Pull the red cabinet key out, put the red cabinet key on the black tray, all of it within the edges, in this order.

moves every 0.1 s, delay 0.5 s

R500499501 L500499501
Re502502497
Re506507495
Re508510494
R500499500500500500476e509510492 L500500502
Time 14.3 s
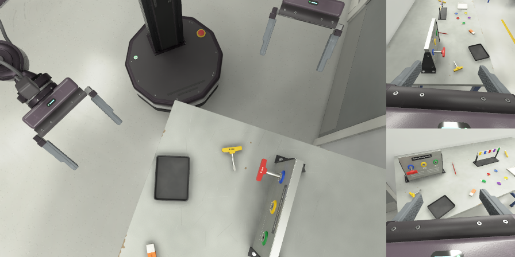C580 R451645268565544438435489425110e365660351 L549644311475551417407510534110e607641421

R502500493e508505488
R506501483e502494486
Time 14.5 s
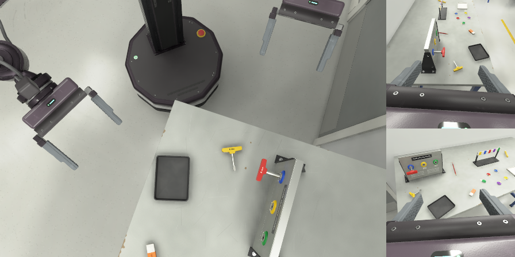C580 R451645268565544438435489425110e365661350 L549644311475551417407510534110e607641421

R517503474e497482483
R528506470e498474477
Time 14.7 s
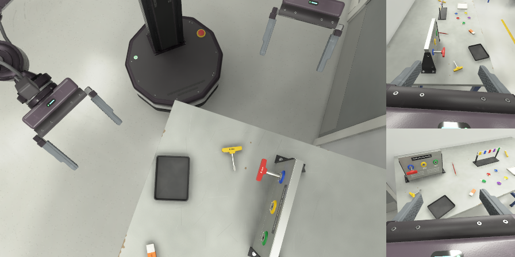C580 R451644268565544438435489425110e367663349 L549644311475551417407510534110e607641421

R536510475500499501500e504476473
R540513483501498502500e514488470
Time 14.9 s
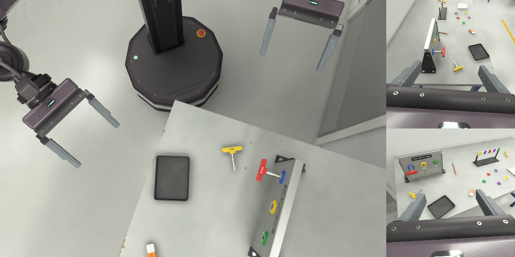C580 R451645266565544438435489425086e369664347 L549644311475551417407510534110e607641421

R544515490503496503500e526499465
R549518496505494504500e536506462
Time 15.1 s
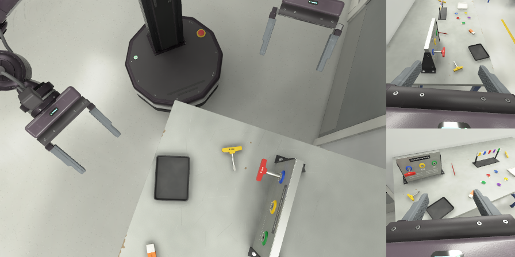C580 R457646259565544438435489424086e369661343 L549644311475551417407510534110e607641421

R551519500505494505500
R552520504505493506500
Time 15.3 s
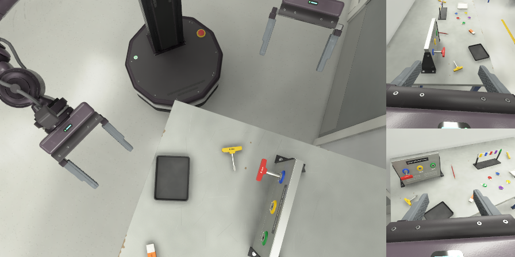C580 R463648254565545439436489424086e369655337 L549644311475551417407510534110e607641421

R552521506506493506500
R550521507506493506500
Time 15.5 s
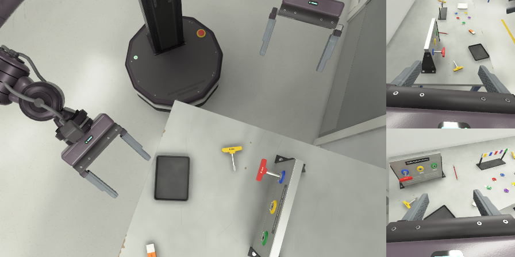C580 R472652251565548442438489422086e375654330 L549644311475551417407510534110e607641421

R549522509506493506500
R548523509506494506500
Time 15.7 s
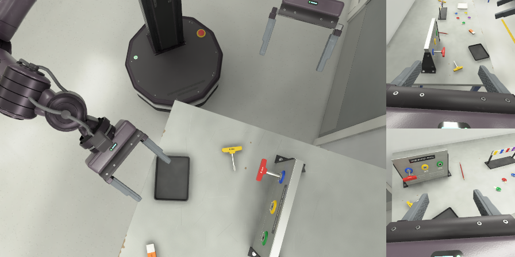C580 R484656251566553447442490419086e384656322 L549644311475551417407510534110e607641421

R547524509505494506500
R546525509505493506500
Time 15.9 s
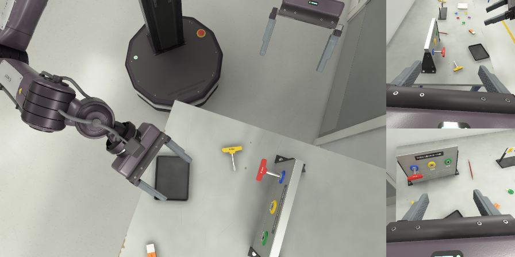C580 R498662252566560455449492415086e394658315 L549644311475551417407510534110e607641421

R545527508506493505500 L499499501
R543528506506494505500
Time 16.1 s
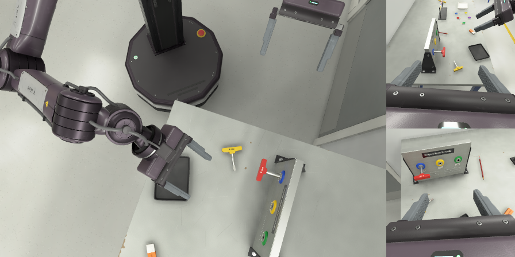C580 R507666253566564460453493412086e404658311 L549644311475551417407510534110e607641422

R537527504504495504500e541498499
R530524502502497502500
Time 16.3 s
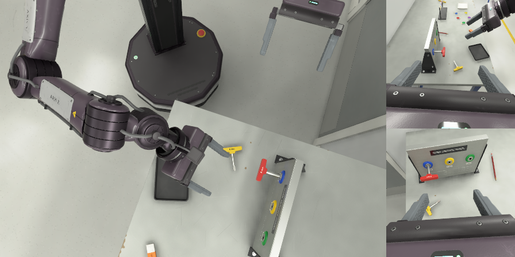C580 R517672255564569466457495410086e414657308 L549644311475551417407510534110e607641422

R521519500
R512513498
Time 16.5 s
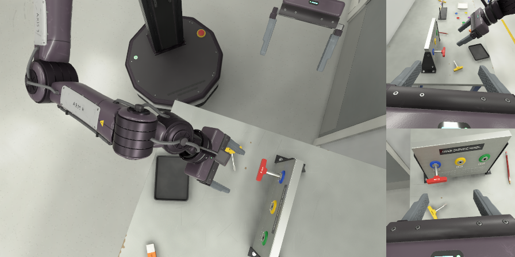C580 R528678256563573473463497407086e423656306 L549644311475551417407510534110e607641422

R505507498
hold
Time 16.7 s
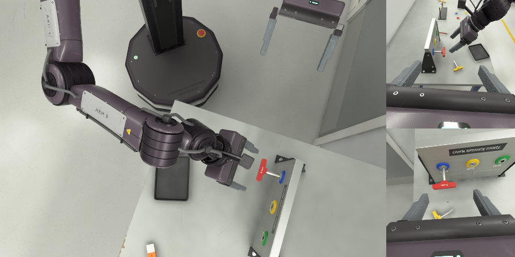C580 R537685257561576478467499406086e433656305 L550644311475551417407510534110e607641421

R499500501500500500500
hold
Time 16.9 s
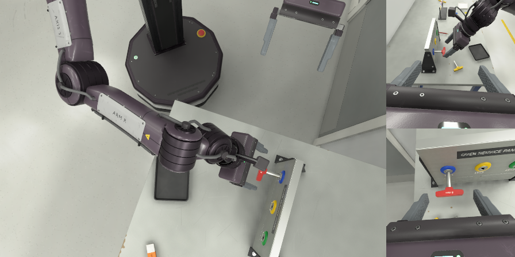C580 R543690257560577479467500405086e437656306 L550644311475551417407510534110e607641421

R499499501500500500486
hold
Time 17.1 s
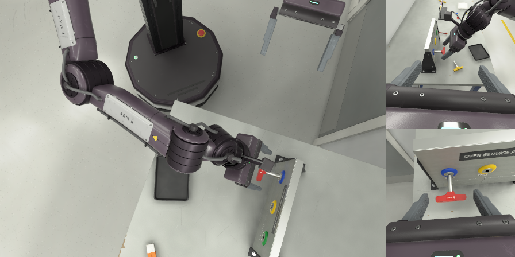C580 R544691257560577479467500406086e439656306 L550644311475551417407510534110e607641421

R498500501
hold
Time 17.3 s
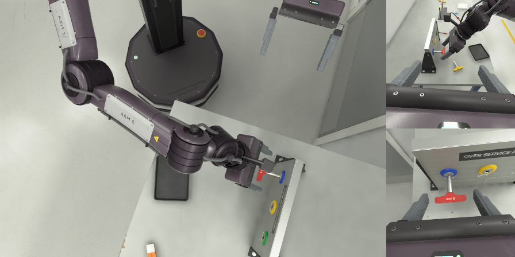C580 R544692257560577479467500406086e439656306 L549644311475551417407510534110e607641421

R499500501500500500460
R499499501500500500460
R499499501500500499490
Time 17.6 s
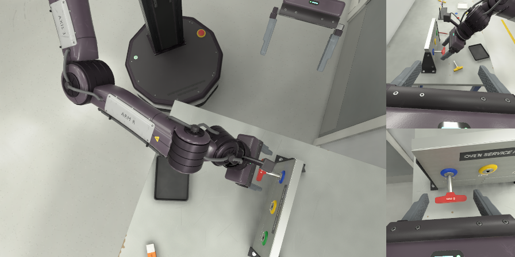C580 R544692257560577479467500405086e439656306 L550644311475551417407510534110e607641422

R498499502500500499490
R494499503500500500490
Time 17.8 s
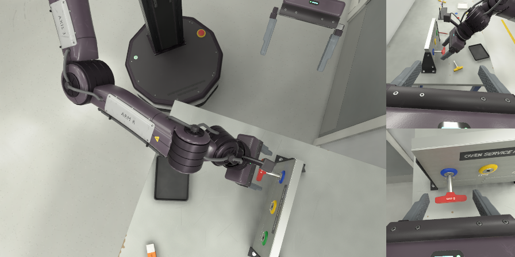C580 R544692257560577479467500406065e439656306 L550644311475551417407510534110e607641422

R489498504
R485499506
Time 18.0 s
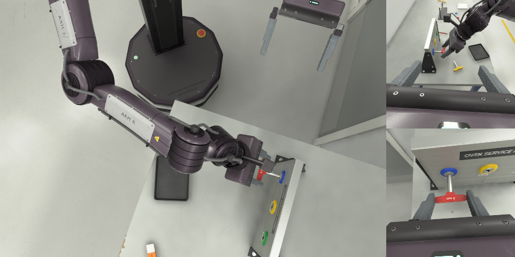C580 R544692257560577479467500406059e439656306 L549644311475551417407510534110e607641422

R484499506
R486499505
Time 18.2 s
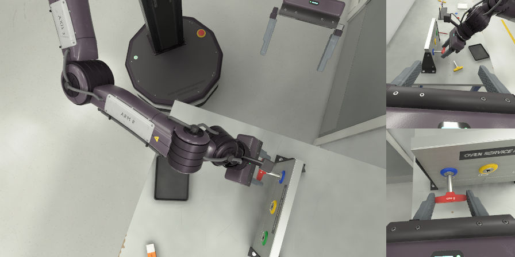C580 R544692257561577479467500406059e438657306 L550644311475551417407510534110e607641422

R490499504
hold
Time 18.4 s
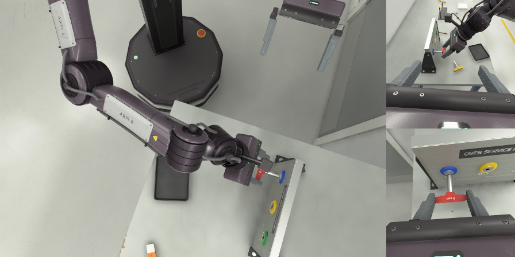C580 R542692257560577479467500406059e437657306 L550644311475551417407510534110e607641422

hold
hold
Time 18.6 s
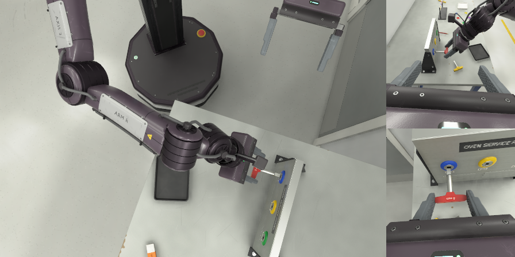C580 R539692259560577479467500406059e433658307 L549644311475551417407510534110e607641422

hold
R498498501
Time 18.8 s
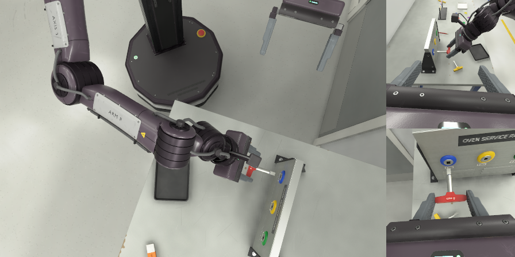C580 R537692259560577479467500406059e431659307 L549644311475551417407510534110e607641422

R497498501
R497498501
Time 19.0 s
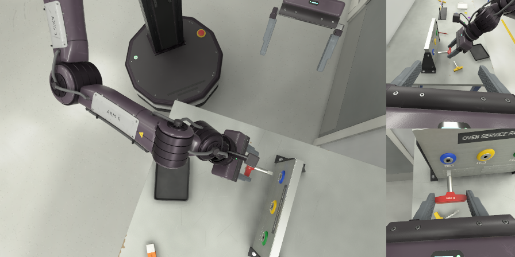C580 R537692259560577479467500406059e431659307 L549644311475551417407510534110e607641422

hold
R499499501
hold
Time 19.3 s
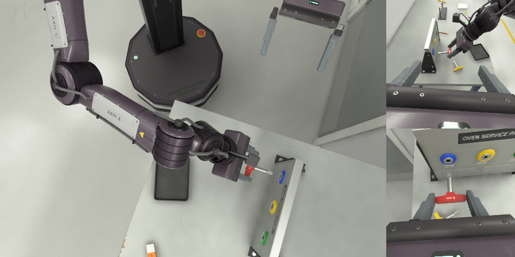C580 R537692259560577479467500406059e431659307 L550644311475551417407510534110e607641422

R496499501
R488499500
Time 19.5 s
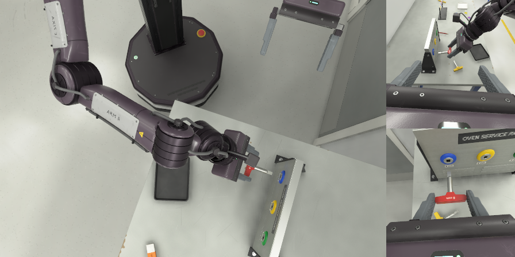C580 R536692259560577479467500406059e431659307 L549644311475551417407510534110e607641422

R477499499500498499500
R464500498499496497500
R455502497499494495500
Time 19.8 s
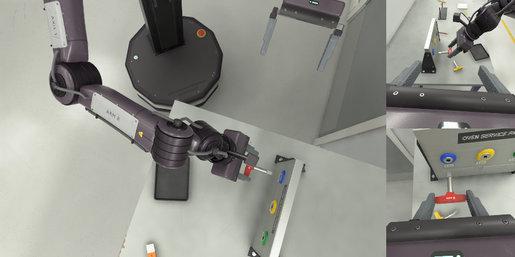C580 R536692260560577479467500406059e431659307 L550644311475551417407510534110e607641422

R450504496500492495500e460508511
R449505496499492495500
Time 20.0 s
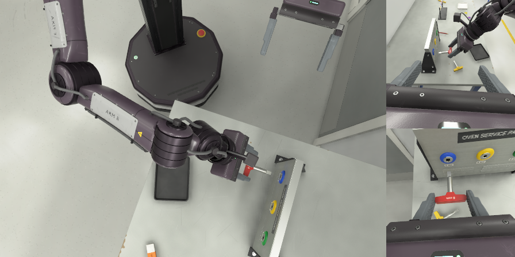C580 R534692259560577479467500406059e429659307 L550644311475551417407510534110e607641422

R449507496499492495500
R449509495499492495500
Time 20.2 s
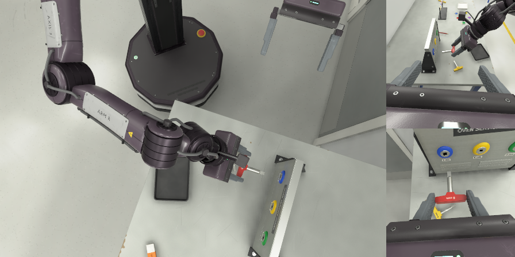C580 R527692259562576480470500405059e422661308 L550644311475551417407510534110e607641422

R450511495499492495500
R452515495499493495500
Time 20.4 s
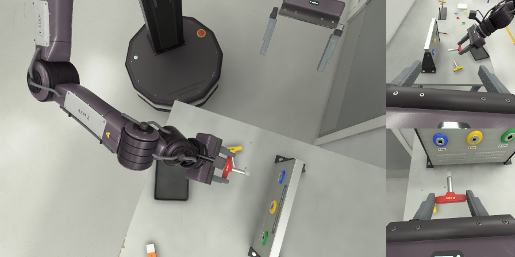C580 R516693258566573484475501403059e412663310 L549644311475551417407510534110e607641421

R456519496500493495500
R463522497500494496500
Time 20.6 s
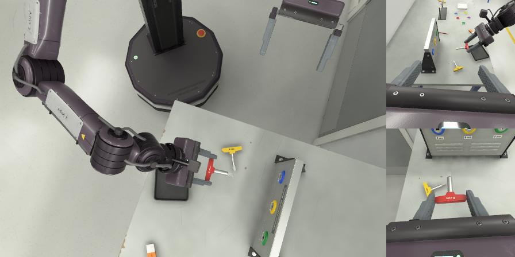C580 R505694257570570487481500402059e403663314 L549644311475551417407510534110e607641421

R477521498
R489517500
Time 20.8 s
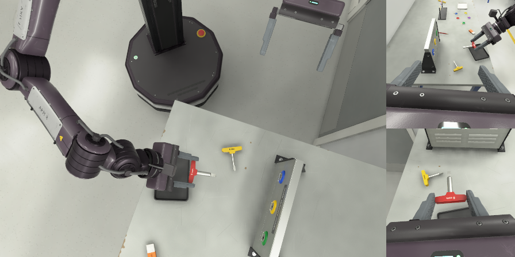C580 R494697255573568491488500401059e395662317 L549644311475551417407510534110e607641421

R496508501500500500500
hold
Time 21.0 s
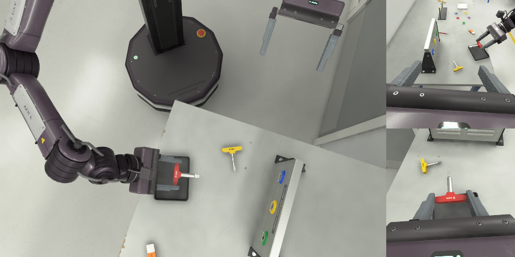C580 R484701254576565495493500400059e390662320 L549644311475551417407510534110e607641421

hold
R500499501
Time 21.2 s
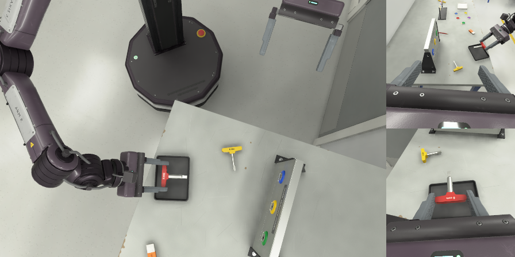C580 R478706253578563497496500400059e388662321 L549644311475551417407510534110e607641421

hold
R501499501
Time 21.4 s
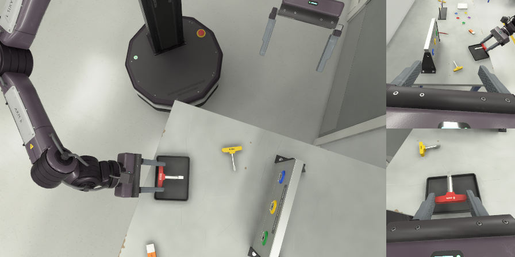C580 R477709253578563497496500400059e388662321 L549644311475551417407510534110e607641421

hold
R501499501
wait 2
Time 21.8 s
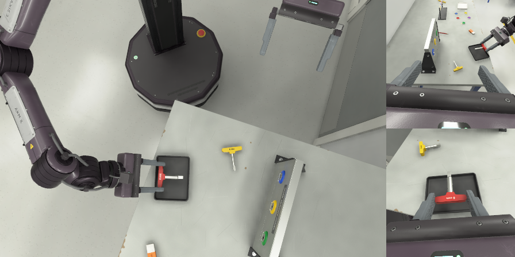C580 R477709253577563497496500400059e388662321 L549644311475551417407510534110e607641421

R500505501
R500511501499500501500
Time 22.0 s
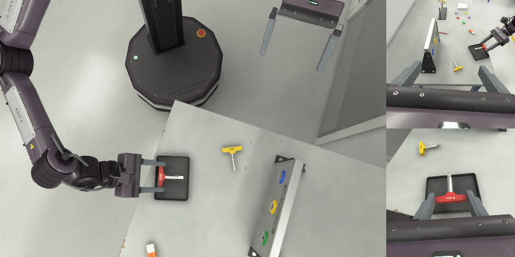C580 R477709253577563497496500400059e388662321 L549644311475551417407510534110e607641421

R500514501
R500513501
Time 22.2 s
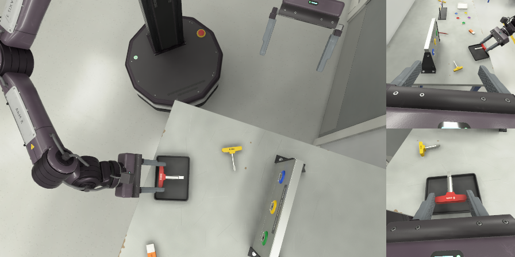C580 R478709253577563497496500400059e389662321 L549644311475551417407510534110e607641421

R500510501
R500506501
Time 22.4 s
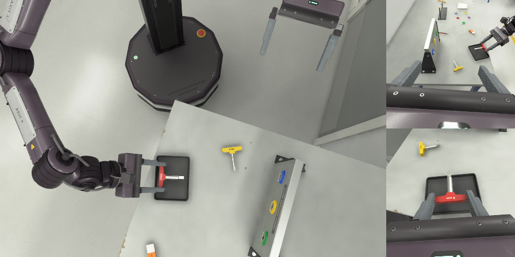C580 R478710253577563497496500400059e389662321 L549644311475551417407510534110e607641421

R500503501
hold
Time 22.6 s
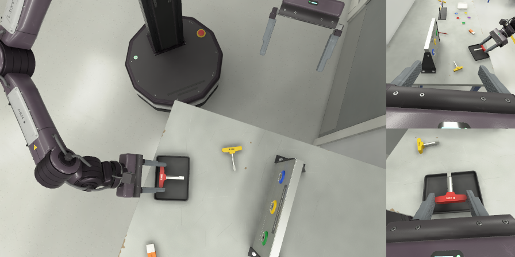C580 R478713253577564496496500400059e389663321 L549644311475551417407510534110e607641421

hold
R499499501500500500510
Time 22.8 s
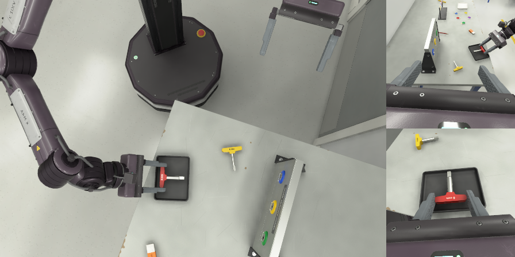C580 R478715253577564496496500400059e390664321 L549644311475551417407510534110e607641421

R499499501500500500507
hold
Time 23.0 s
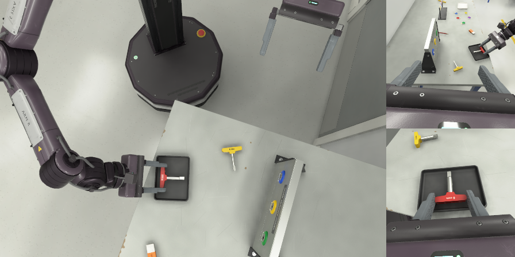C580 R478716253577564496496500400059e390664321 L549644311475551417407510534110e607641421

hold
R500498502
R497493502
R494486501500500500514
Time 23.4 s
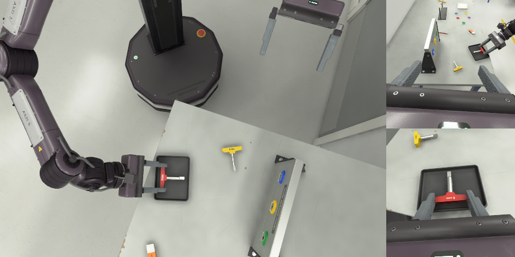C580 R478716253577564497496500400059e390664321 L549644311475551417407510534110e607641421

R490477501e496495500
R486470502
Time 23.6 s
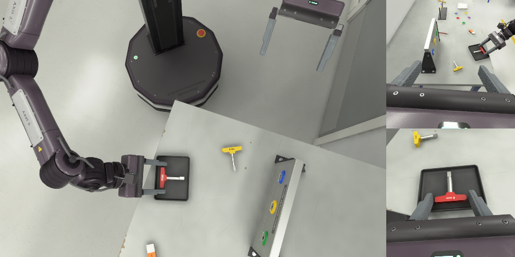C580 R478716253577564497496500400069e390664321 L549644311475551417407510534110e607641421

R485468503
R486468502
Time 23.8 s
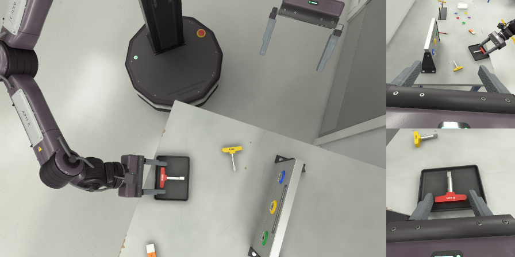C580 R477715253577564496496500400066e389664322 L549644311475551417407510534110e607641421

R489475501e491483498
R492483501
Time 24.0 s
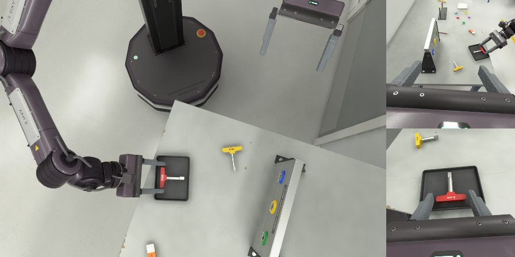C580 R476712253577564497496500400066e388662322 L549644311475551417407510534110e607641421

R496491501
hold
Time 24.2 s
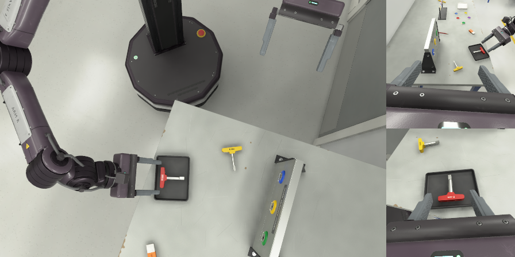C580 R472705253577564496496500400079e385660322 L549644311475551417407510534110e607641421

hold
hold
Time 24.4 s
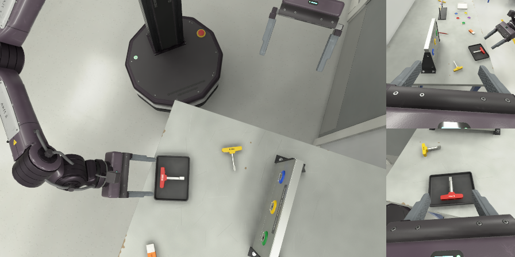C580 R469699253577564496496500400079e383656322 L549644311475551417407510534110e607641421

hold
hold
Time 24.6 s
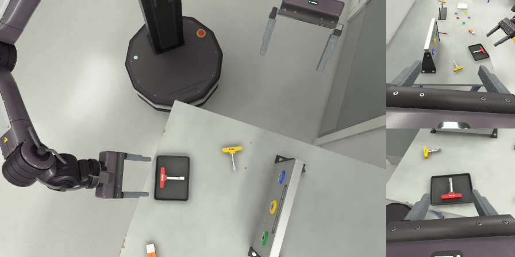C580 R468696253577564497496500400079e382655323 L549644311475551417407510534110e607641421

hold
hold
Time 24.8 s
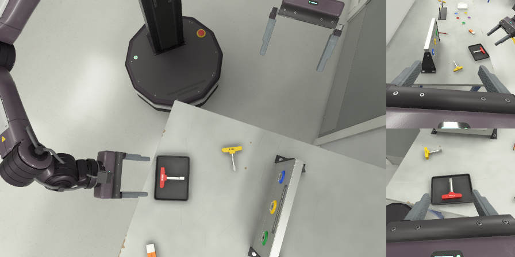C580 R468696253577564497496500400079e382655322 L549644311475551417407510534110e607641421

hold
hold
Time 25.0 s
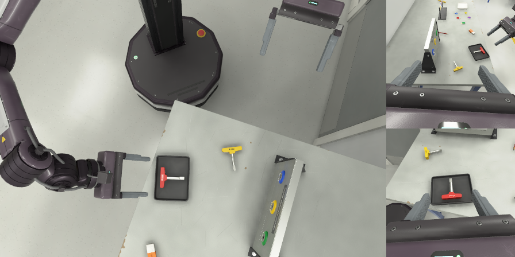C580 R468696253577564497496500400079e382655322 L549644311475551417407510534110e607641421

hold
hold
